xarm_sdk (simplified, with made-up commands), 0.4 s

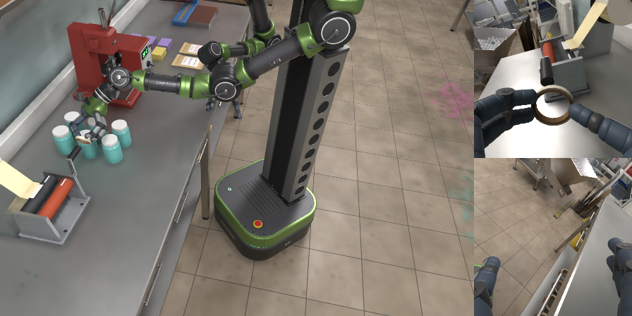R 283 -15 86, 43 75 -50, 84 -13 53, 126, tips 0 -75 146, 12 74 147, -12 74 147. L 800 -51 156, 64 65 -41, 57 -76 -31, 34, tips 0 25 128, 12 -25 131, -12 -27 131. Camera 905 896 980, -42 -55 -72, -83 56 6
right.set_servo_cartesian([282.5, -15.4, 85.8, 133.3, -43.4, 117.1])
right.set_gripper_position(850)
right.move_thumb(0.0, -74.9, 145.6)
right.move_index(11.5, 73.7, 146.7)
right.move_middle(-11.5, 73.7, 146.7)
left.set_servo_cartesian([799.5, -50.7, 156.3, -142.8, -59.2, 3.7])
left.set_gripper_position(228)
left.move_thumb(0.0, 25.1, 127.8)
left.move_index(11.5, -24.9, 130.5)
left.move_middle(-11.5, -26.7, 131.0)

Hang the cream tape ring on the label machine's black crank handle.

right.move_thumb(0.0, -74.8, 145.6)
right.move_index(11.5, 73.6, 146.7)
right.move_middle(-11.5, 73.6, 146.8)
left.set_servo_cartesian([833.7, -12.8, 161.0, -142.8, -59.2, 3.8])
left.set_gripper_position(127)
left.move_thumb(0.0, 15.3, 123.1)
left.move_index(11.5, -18.7, 127.6)
left.move_middle(-11.5, -17.6, 128.1)
